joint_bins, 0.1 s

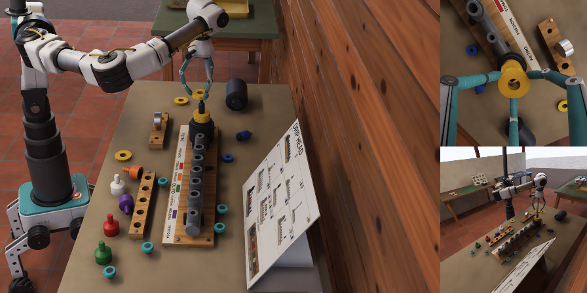R joints 107 62 -85 83 -86 106 102, 563 -369 201, -1 1 -100, -17 99 1, 51, tips 0 -31 199, 27 16 199, -28 16 199. Torso joints 270. Base. Camera 132 -1836 1024, 27 78 -56, 95 -31 2

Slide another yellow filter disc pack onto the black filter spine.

128 128 128 128 128 128 128 52 128 128 128 128 128 128 128 128 128 128 128 128 128
